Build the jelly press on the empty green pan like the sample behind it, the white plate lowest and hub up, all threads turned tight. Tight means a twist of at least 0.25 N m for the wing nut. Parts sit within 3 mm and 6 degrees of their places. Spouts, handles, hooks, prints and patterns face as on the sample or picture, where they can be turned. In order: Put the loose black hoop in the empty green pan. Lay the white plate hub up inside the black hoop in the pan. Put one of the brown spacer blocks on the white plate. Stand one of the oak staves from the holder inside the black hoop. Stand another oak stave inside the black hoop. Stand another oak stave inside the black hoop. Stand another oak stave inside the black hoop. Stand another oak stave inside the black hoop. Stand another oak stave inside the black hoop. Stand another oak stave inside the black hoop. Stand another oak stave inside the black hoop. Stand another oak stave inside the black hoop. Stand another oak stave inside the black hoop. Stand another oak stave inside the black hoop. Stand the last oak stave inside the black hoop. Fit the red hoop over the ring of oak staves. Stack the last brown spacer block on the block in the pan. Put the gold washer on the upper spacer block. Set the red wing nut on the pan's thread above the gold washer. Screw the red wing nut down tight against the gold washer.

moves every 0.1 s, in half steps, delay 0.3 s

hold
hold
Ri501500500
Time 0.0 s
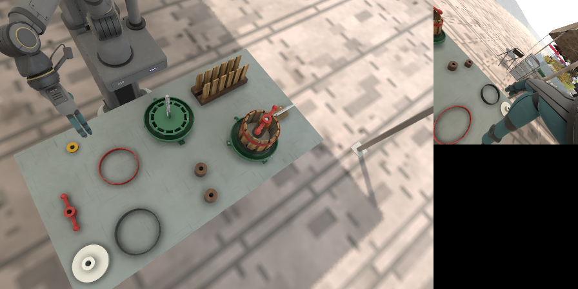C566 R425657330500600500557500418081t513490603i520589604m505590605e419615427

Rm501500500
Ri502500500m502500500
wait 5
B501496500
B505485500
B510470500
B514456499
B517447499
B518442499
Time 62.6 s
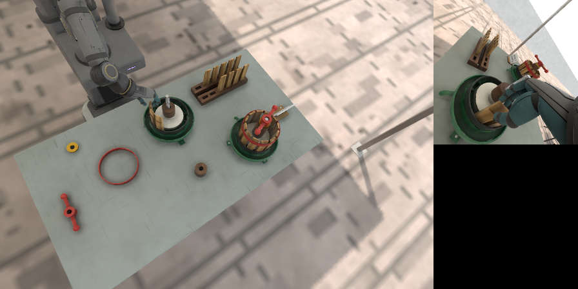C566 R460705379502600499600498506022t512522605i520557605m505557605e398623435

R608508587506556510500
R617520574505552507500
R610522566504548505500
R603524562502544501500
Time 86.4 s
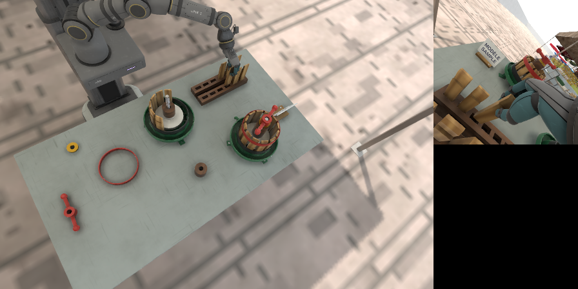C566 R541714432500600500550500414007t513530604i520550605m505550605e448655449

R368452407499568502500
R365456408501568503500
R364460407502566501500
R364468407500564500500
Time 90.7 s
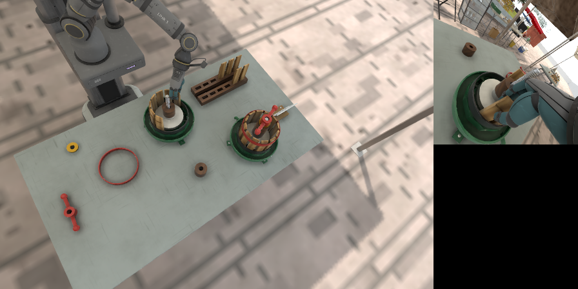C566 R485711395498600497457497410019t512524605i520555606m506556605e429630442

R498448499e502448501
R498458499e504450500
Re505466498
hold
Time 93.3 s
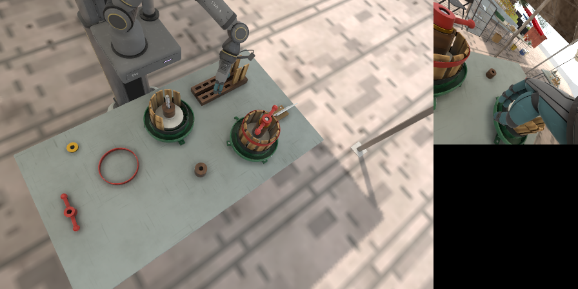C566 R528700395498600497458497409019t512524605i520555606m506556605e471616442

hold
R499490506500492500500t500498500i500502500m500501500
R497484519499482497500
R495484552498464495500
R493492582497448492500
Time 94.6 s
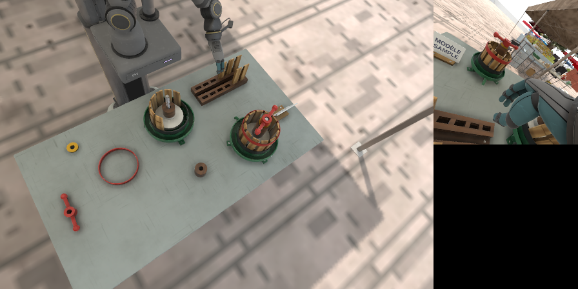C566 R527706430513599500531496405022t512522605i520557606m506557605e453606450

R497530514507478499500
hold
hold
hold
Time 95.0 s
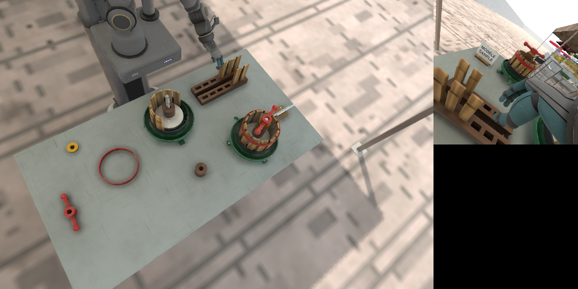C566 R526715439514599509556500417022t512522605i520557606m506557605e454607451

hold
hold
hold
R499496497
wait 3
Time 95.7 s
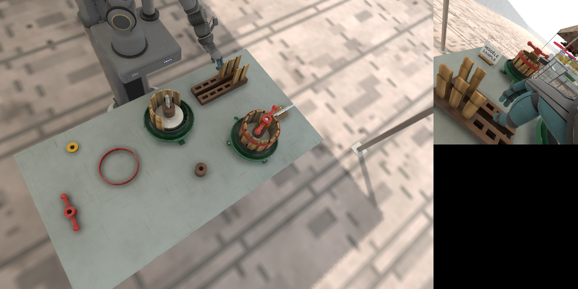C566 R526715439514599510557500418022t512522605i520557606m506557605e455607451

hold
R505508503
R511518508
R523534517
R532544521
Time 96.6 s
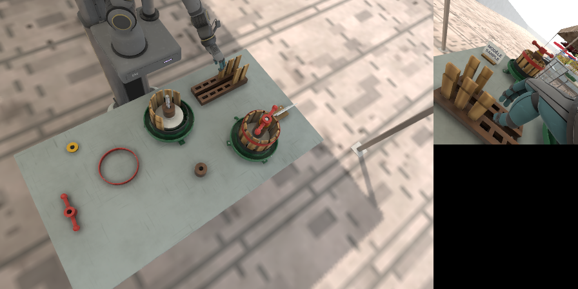C566 R531723443514599510557500418022t512522605i520557606m506557605e463611453

R514516507t500505500i500494500m500494500
R506506501t500505500i500494500m500494500
Rt500501500i500494500m500494500
Rt501505499i499498499m499498499
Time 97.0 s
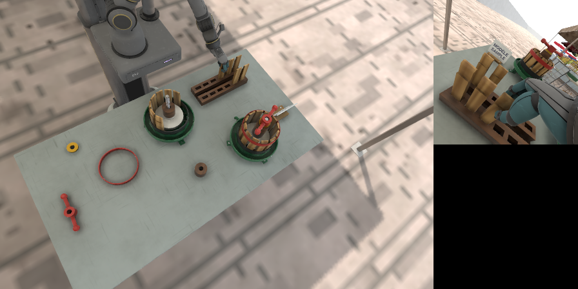C566 R535728446514599510557500418010t512528605i521550606m506550606e470615455

Rt501511496i498496498m499497497
Rt502518493i498495497m499495496
R498492499i498494497
R499476497i499492497m500492497
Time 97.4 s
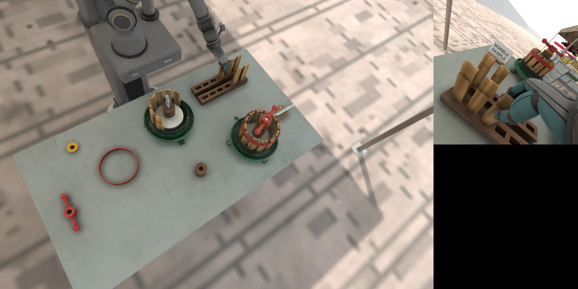C566 R535728446514599510557500418009t512527605i520548606m505549606e470616455

R499452497500498500500t502515495i499491497
R498428495502494501500
R493416487503482506500
R484414474505466512500
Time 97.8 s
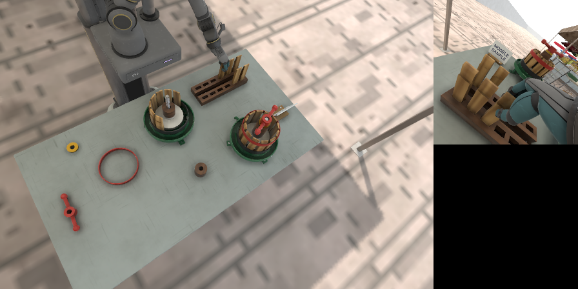C566 R535725446514599510557500418007t513530604i520549605m506549605e468614454

R479424462506456514500
R477436454504452514500
R479448455502454513500
R480458456502460510500
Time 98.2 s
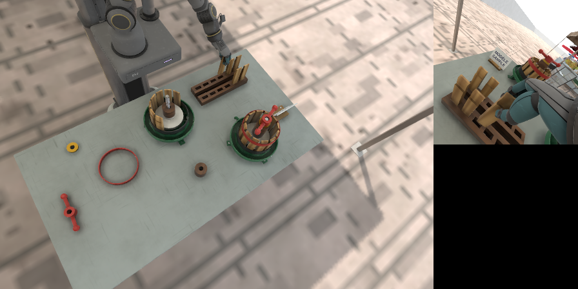C566 R533711443507599514568505427007t512529604i521548605m506549606e456607449

R484464458501464507500
R486468459501466507500
R486472459499466506500
R485472456499464506500
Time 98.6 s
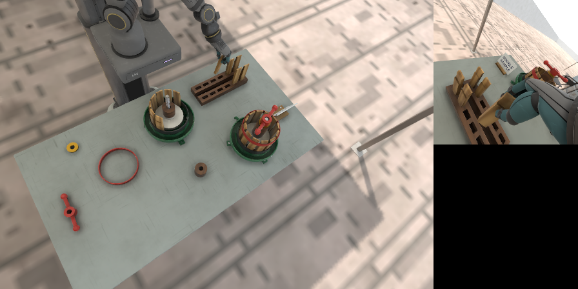C566 R530704436498599516583511446007t512529604i521548605m506549606e447605445

R483474450499460506500
R481472442500454504500
R477472432500446504500
R471472417501436503500
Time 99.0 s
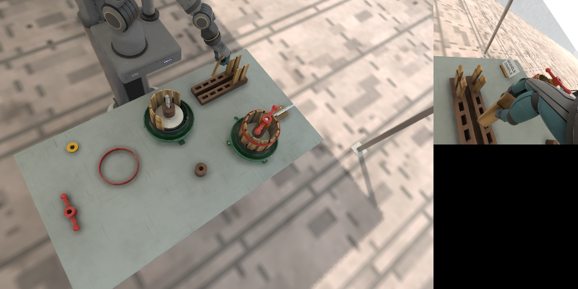C566 R527698427490599514593514466007t512529604i521548605m506549606e444604444

R463476399501424503500
R450482384502412501500
R435488373503402499500
R423494371504396497500
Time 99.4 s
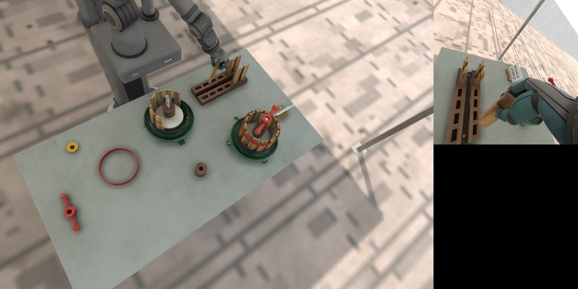C566 R522695416485598510599516496007t512529604i521548605m506549606e444604440

R413498373507394495500
R406502378509392496500
R401506383511394497500
R397508387513394498500
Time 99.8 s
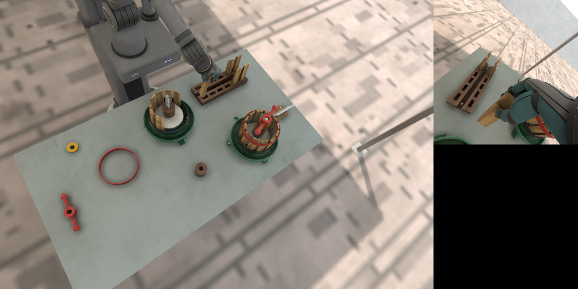C566 R509693392483598501581514557007t512529604i521548605m506549606e449608427

R397512391516396499500
R398518397517398502500
R412526413515410506500
R434532436511428506500
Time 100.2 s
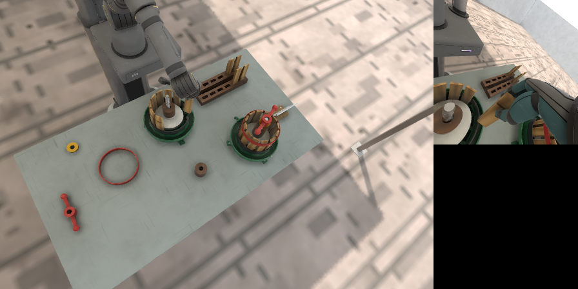C566 R494694375485599499541507591007t512529604i521548605m506549606e452618410

R460530461507450504500
R481524481504472502500
R494514495
R498508499499496502500
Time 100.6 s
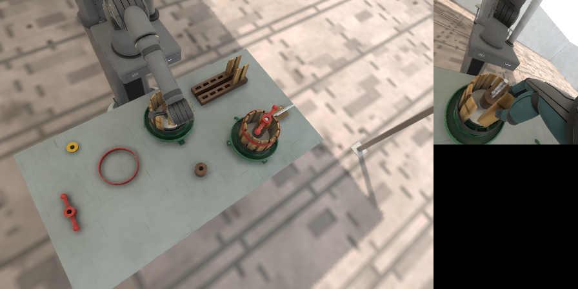C566 R482699363483599499497500600007t512529604i521548605m506549606e455629400

hold
hold
hold
hold
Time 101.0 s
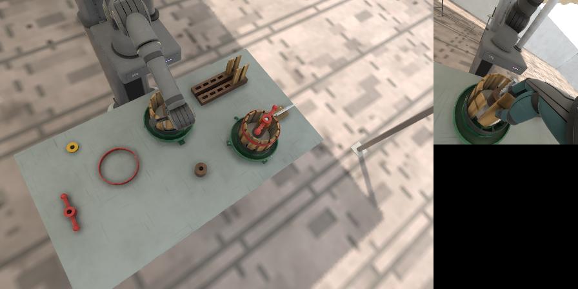C566 R481701362483598499492500600007t512529604i521548605m506549606e455630399

hold
R499500502
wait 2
Rt503515495m498491496
hold
R500498500
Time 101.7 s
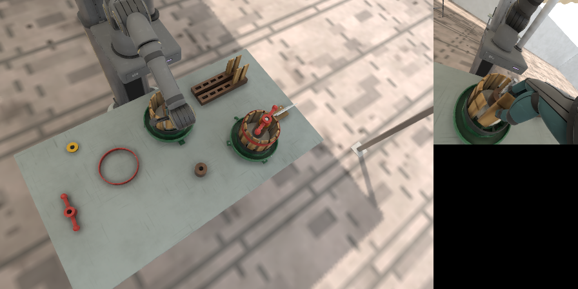C566 R481701362483598499492500600007t512529604i521548605m506549606e455630399

hold
R500500500
R496512498501500498500
R492528498504502497500
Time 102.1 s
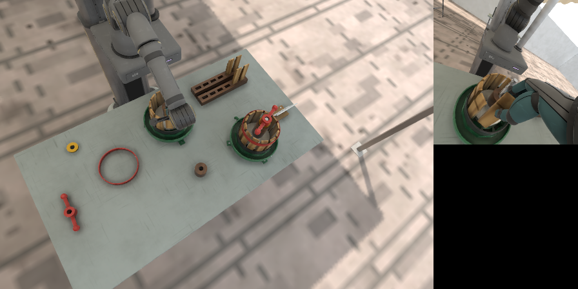C566 R481701362482598499492500600007t513529605i521548605m504548605e455630399

R492548498
R495560497
R498560499
R500550500
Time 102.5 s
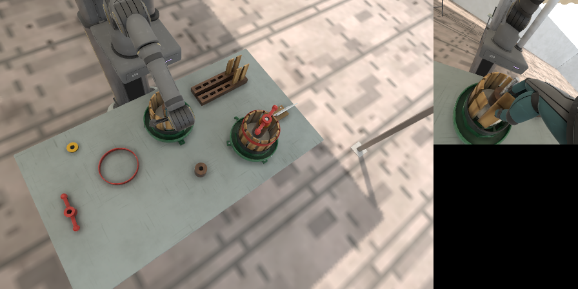C566 R480705362483599500492499600007t513529605i521548605m504548605e455632398

R500532500t501516494m500493496
hold
hold
hold
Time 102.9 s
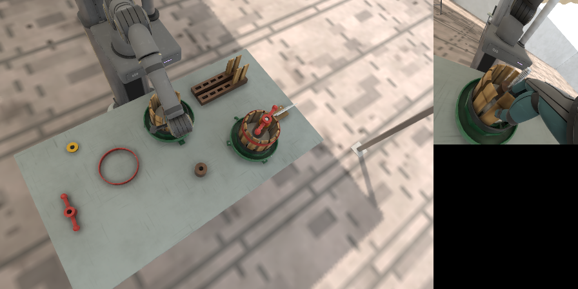C566 R480714362484599501493498600007t513529605i521548605m504548605e456635396

hold
R498510499t501508498i499496499m500496499
R498522499t501500500i500499500m500499500e508510497
R498522499t500499500i500501500m500501500
R500514500t500499500i500502500m500502500
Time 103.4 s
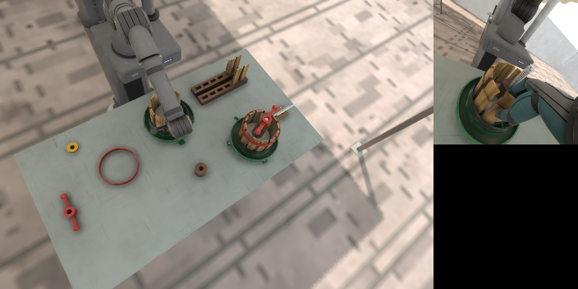C566 R480715362484599500493498600007t513529604i521548605m505548605e456636396

Rt500499500i500503500
R500496500t500498500i500503500m500503500
R500482500t500495500i500505500m500505500
R500464500t500499500i499501500m500502500
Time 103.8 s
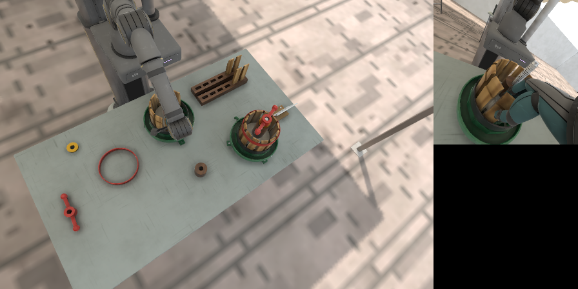C566 R480718362484599500493498600011t513527605i521550606m505550606e457637396

R500438500501502498500t500496500i499504500m500504500
R504418500499508497500t500498500
R530412507494534495500
R559418517487564491500
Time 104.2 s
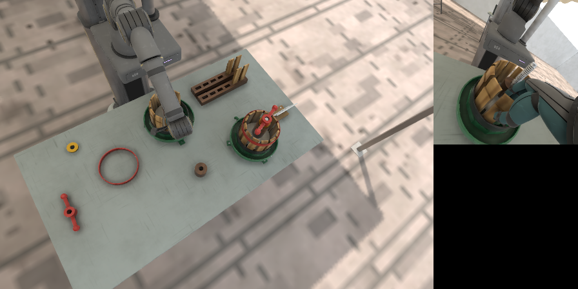C566 R480714362484599500493498600018t513524605i520554606m505554606e456635397

R590438538482588491500m501501500
R609454559479600489500
R616470581478606491500
R613480598475608491500
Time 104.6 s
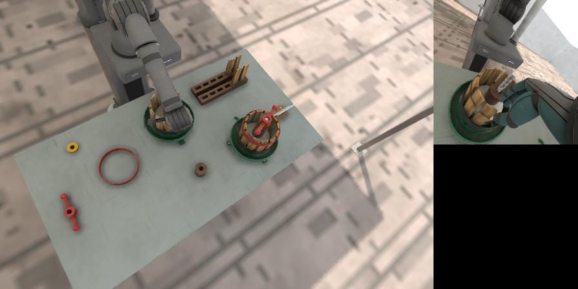C566 R486701363487599499514503599022t512522605i520557606m505556606e453626402

R607488610475608496500
R600494620475608496500
R588502621476604499500
R577506615479596498500
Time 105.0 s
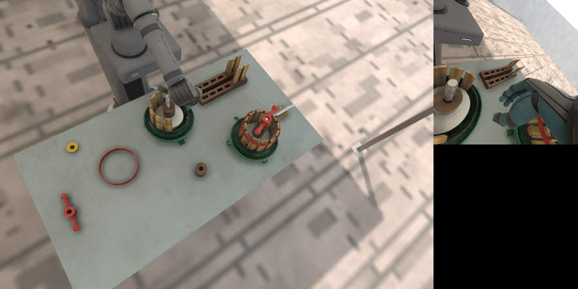C566 R505696376489599492568513572023t512522605i520557606m506557606e451613418

R562510601483582498500
R554510587486568497500
R543512572488558496500
R538512565488552496500
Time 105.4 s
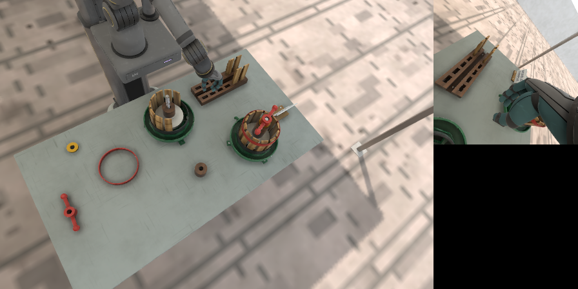C566 R519696396482598487596520520023t512522605i520557606m506557606e447606435

R535516559490548497500
R533518558490548497500
R535524562488550496500
R538530565485556494500
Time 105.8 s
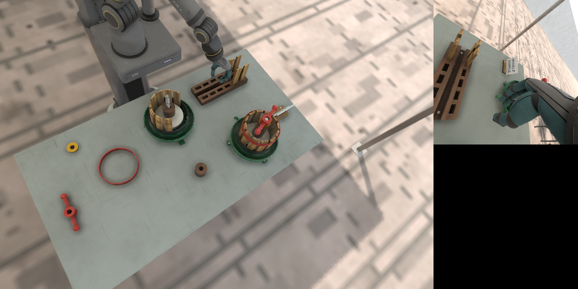C566 R527698410479597486597519483023t512522605i520557606m506557606e449606441

R546546576480568494500
R555558581474578493500e605552571
R560568579471580491500
R559572569470572493500
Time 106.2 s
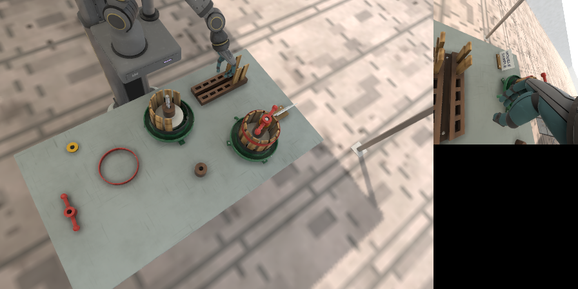C566 R532703420476596486589516457023t512522605i520557606m506557606e458608446

R554568553479548493500
R547564540488524496500
R544558532
R542554531t500504500i500496500m500496500
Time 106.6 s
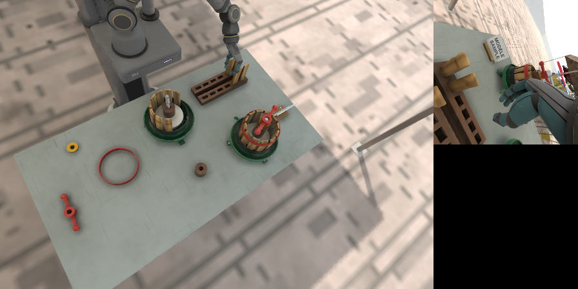C566 R542714432472594482562503422023t512522605i520557606m506557606e476621459

R540548528t500506500i500493500m500494500
R532538521t500506500m500494500
R519524512t500506499i500493499m500494499
Rt500506499i500493499m500494499
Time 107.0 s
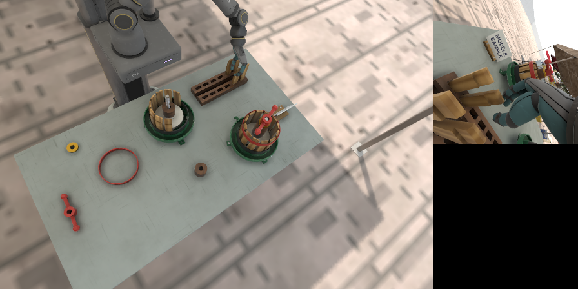C566 R550724438472594480557500418019t513523605i520555606m506555606e484632462

Rt500501500i500498500m500494500
Rt501504499i499498499m499498499
Rt502511497i499496498m499497498
Rt502517494i499493497m499495496
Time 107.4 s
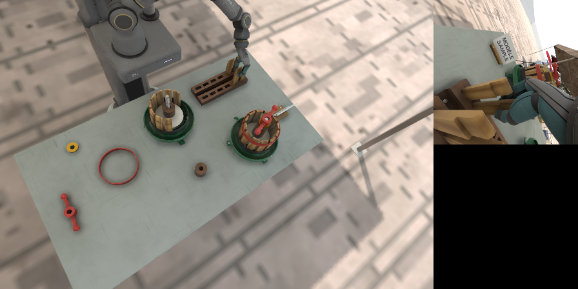C566 R553728441472594480557500418009t512527605i520549606m506549606e487635463

R499492497
R499478497t502516494i498492497m500493497
R499456497500504500500t502515495
R498432495500506500500
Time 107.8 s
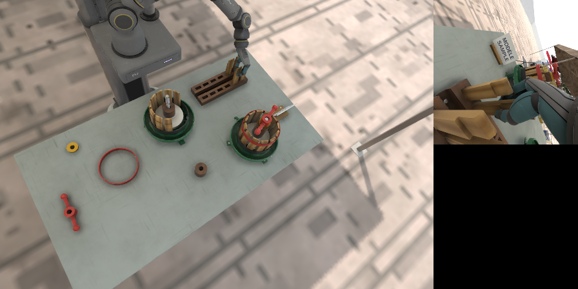C566 R553728441472594480558500418007t512529604i521549605m505549605e486635463

R496420478500524500500
R490422450501552503500
R484438419503580504500
R479456394505596503500
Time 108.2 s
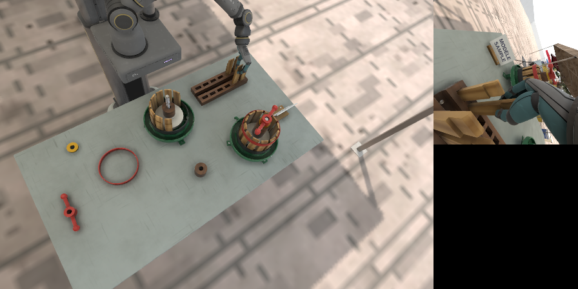C566 R553718440472594482554500416007t512529604i520549605m506549605e484631462

R473476380506602501500
R468492372506604501500
R464504370507604499500
R458512374508604497500
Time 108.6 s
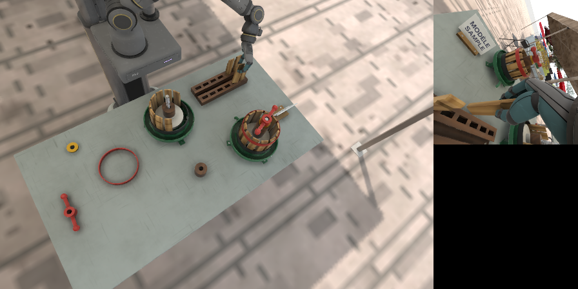C566 R551710428466594497515502401007t512529604i520549605m506549605e488635454

R447514377507604495500
R434514384506602492500
R421510393504602493500
R409500402504602493500
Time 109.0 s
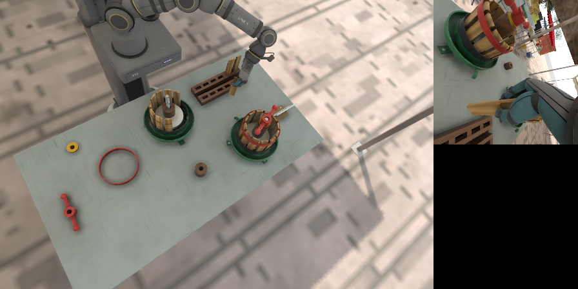C566 R545711407472594521456506411007t512529604i520549605m506549605e493646439

R399490413501604494500
R393478424500604496500
R389468432499604497500
R386462438499604502500
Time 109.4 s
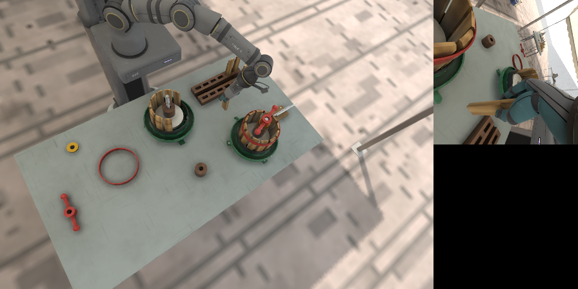C566 R533712390493594534413511451007t512529604i520549605m506549605e489645425

R384456441500604504500
R383454443503604508500
R386454447506602510500
R387458448510598512500
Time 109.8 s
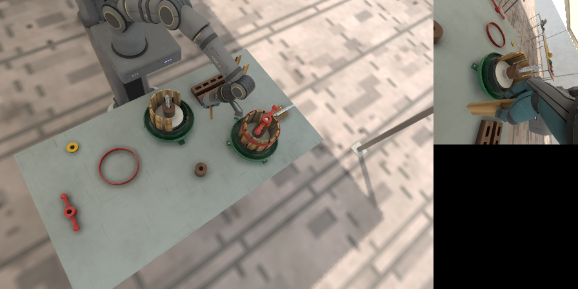C566 R513707377517594530402512517007t512529604i520549605m506549605e480636417

R402470455512586511500
R424488464511568508500
R450504478511546506500
R474512489
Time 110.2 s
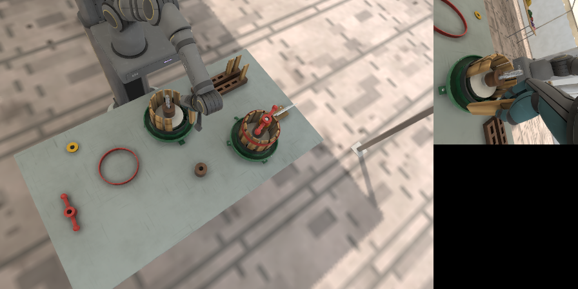C566 R496700369526594522423506564007t512529604i520549605m506549605e470631410

R491510495
hold
R500502500500500500500
hold
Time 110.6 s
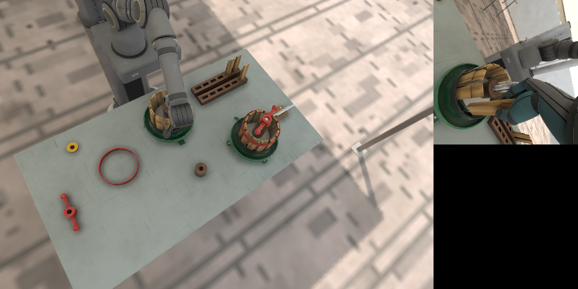C566 R488700366528594520443500582007t512529604i520549605m506549605e468632406

R498500499
hold
R499500497
R499512497499502502500
R497526496496504503500
R497546496495504504500
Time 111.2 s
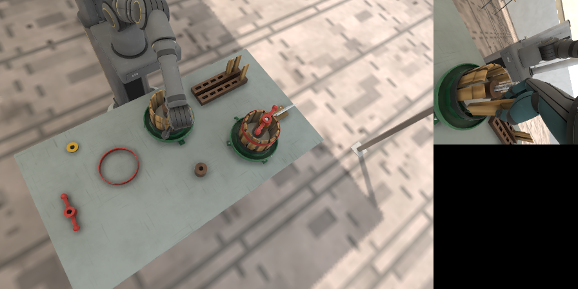C566 R488701365528594520443500582007t512529604i520549605m506549605e468632406

R497560496
R498560499
R498552499
R500530500
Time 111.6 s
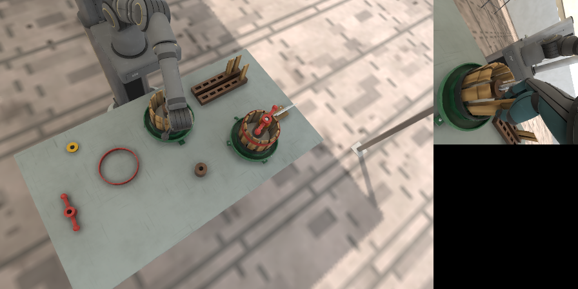C566 R488707365527595517444500583007t512529604i520549605m506549605e469634405

R500514500
hold
hold
hold
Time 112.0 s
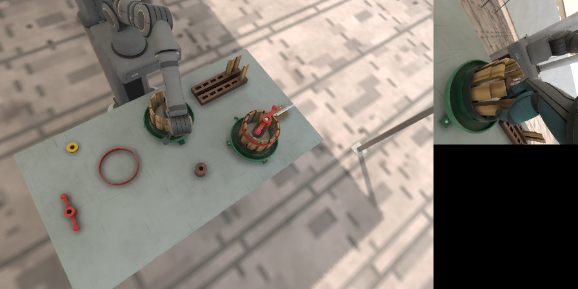C566 R488714365526595517444500583007t512529604i520549605m506549605e470637404

R498512499t501508498i500496499m499496499
R498522499t500499500i500499500m500499500
R498524499i500501500m500501500
Rt500499500i499502500m500502500
Rt500499500i500503500m500503500
